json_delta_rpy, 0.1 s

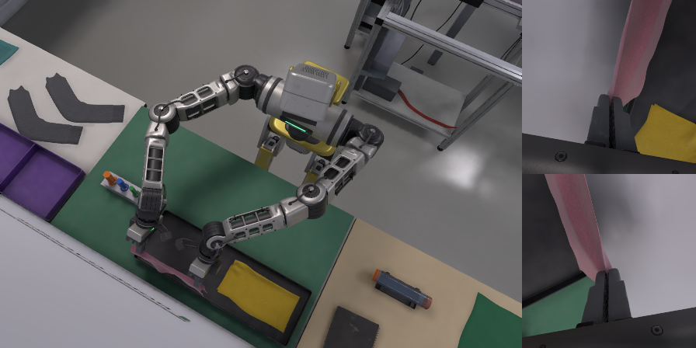R 679 -238 174, 58 0 -81, 81 1 58, 2. L 677 -29 174, 58 1 -81, -81 0 -58, 3. Base. Camera 713 153 1382, -34 -14 -93, -48 87 4

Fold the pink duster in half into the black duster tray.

{"right": {"grip": 0.04}, "left": {"grip": 0.05}}
